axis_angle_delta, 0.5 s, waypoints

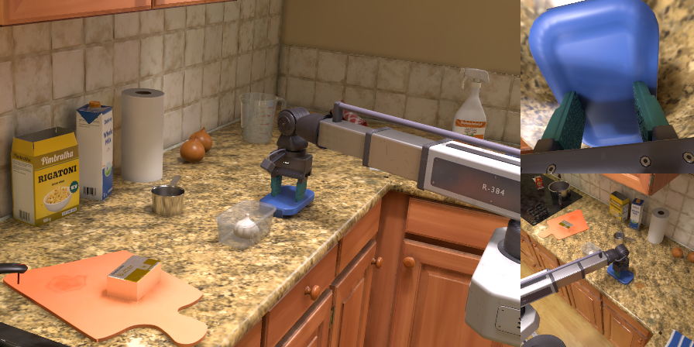R 661 -217 35, 0 0 -100, 100 0 0, 53. Base. Camera 17 1394 649, 39 -87 -31, -90 -43 7

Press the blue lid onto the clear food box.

position: 0.0 0.0 4.1; gripper: 5.6
base: 0.0 0.0 0.0
